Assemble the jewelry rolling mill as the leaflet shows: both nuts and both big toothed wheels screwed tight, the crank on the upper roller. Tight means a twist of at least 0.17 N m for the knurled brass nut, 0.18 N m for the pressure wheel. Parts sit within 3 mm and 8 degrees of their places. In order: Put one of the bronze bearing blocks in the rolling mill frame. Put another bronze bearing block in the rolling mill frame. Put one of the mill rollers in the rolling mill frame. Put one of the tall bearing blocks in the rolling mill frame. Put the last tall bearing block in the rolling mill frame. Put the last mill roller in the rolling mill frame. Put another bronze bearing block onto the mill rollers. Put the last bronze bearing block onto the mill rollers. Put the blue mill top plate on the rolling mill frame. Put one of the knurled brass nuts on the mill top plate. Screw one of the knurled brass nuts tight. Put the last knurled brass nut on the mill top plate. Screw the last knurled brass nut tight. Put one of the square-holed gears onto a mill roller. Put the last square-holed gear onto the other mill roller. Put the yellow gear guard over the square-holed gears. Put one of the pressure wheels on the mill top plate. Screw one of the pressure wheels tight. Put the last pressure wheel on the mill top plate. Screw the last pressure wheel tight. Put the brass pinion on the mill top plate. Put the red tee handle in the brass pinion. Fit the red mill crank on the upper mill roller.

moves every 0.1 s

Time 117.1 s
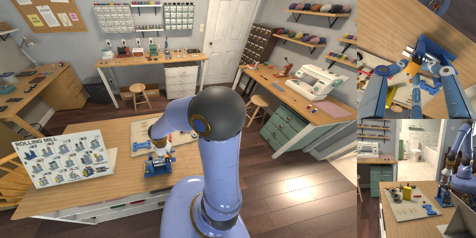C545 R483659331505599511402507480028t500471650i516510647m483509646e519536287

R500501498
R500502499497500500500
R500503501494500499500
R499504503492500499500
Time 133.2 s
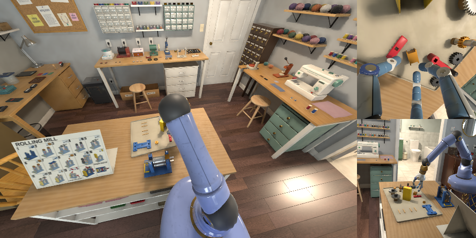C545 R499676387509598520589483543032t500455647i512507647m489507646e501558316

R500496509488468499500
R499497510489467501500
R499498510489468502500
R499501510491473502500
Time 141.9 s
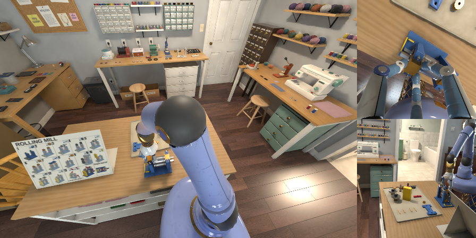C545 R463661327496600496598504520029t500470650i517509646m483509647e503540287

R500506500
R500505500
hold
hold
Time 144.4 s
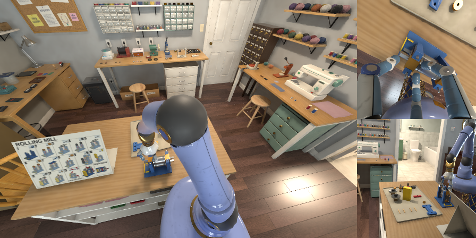C545 R464661328496600496598505520041t500452649i517510647m485508646e504540287

R481482528501480500500t500505499m499501501
R476493535501472499500t500504499
R475504537502466500500
R477510535502464501500
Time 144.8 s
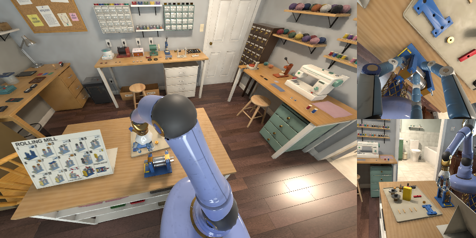C545 R454656342498600496582504557037t500458647i517510647m484509647e499545295

R479512532502464501500
R480515530502464501500
R480517529502464500500
R480518529501464500500
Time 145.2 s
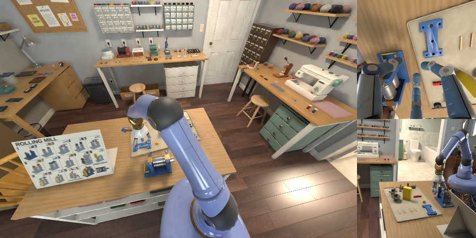C545 R445662355500600497540503591037t500458647i516510647m484509647e493556307

R479520530501464501500
R478525532501465501500
R478529532501467501500
R482529525501476501500
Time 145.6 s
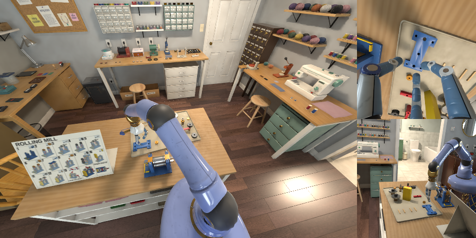C545 R436673369501600497489504599037t500458647i516510647m484509647e487573320

R489525517501487501500
R494515508501494501500
hold
hold
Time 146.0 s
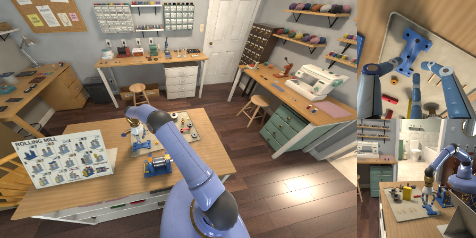C545 R433680373501600497476503597037t500458647i516510647m484509647e484582323

hold
R500500500
Rt500489500i495497500m505498500
Rt500488500
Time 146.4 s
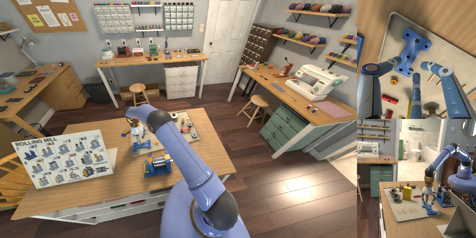C545 R432680373501600497476503597037t500456647i516509647m484509647e484582323

hold
hold
hold
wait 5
R501508499
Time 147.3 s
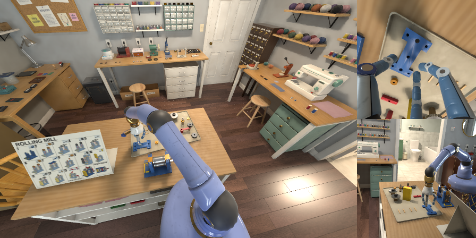C545 R432680373501600497476503597038t500446647i512507647m488507647e484582323

R502517499500500499500
R501522499
R500522499
R501518498
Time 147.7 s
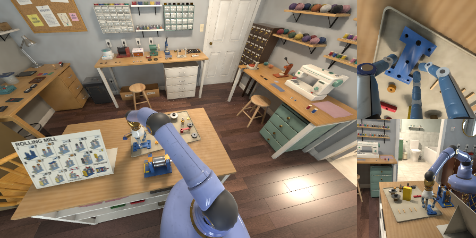C545 R433688373502600497476503597038t500446647i512507647m488507647e483587324

R501513498
R501506499
Ri501500500m499500500
R501504499i502500500
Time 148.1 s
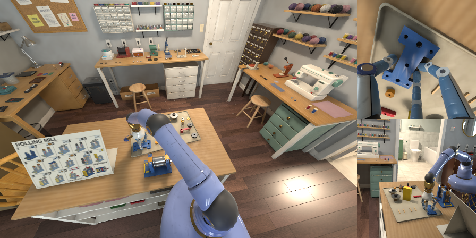C545 R433691373501600498476502597037t500446647i511507646m489507646e482587325

Rm498499500
Rt500502500i498499501m501498501
Rt500504500i497498501m503498501
Rm503498501
Rt500505499i496498500m504497500
Rt500505499i496498500m504497500
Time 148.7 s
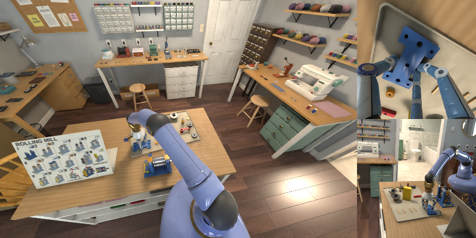C545 R433691373501600498476502597030t500450647i508505646m492505646e482587325

Rt500500499i496498500
Rt500499500i496497500m499500500
Rt500510499i490494494m509494494
Rt500521497i481489485m520489485
Rt500529494i475485477m528484477
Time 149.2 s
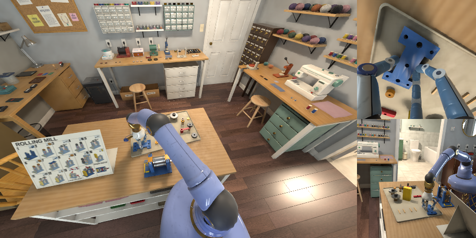C545 R433691373502600498476502597025t500452646i505503646m494503646e482587325

Rt500526494i475485478
Rt500526494i474485478
hold
R500500500
R500490500
R500477500
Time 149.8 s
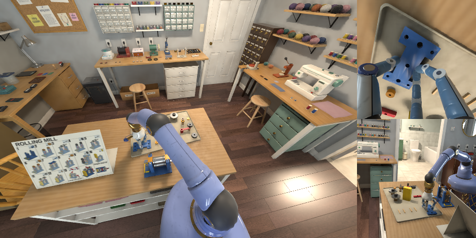C545 R433690372502600497476503597023t500454646i505503645m495503645e483587324

R501468500
R501471499t500510497i472492480m528492480
R500482500t500491505i500510504m501510504
R500494500t500494506i499510504
